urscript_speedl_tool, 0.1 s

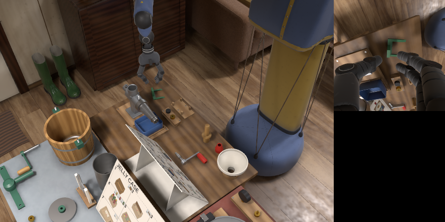R -128 1508 1524, 4 98 -17, 97 0 23, 33, tips 0 -29 177, 15 27 178, -15 27 178. Base. Camera 1621, -2 76 65, 100 3 0

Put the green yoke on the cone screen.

speedl(in_tool([-0.003, 0.000, 0.064, 0.00, 0.00, 0.00]), a=5)
rq_move(199)
set_thumb([0.000, 0.000, 0.000])
set_index([0.000, 0.000, 0.000])
set_middle([0.000, 0.000, 0.000])
set_base([0.000, 0.000, 0.00])
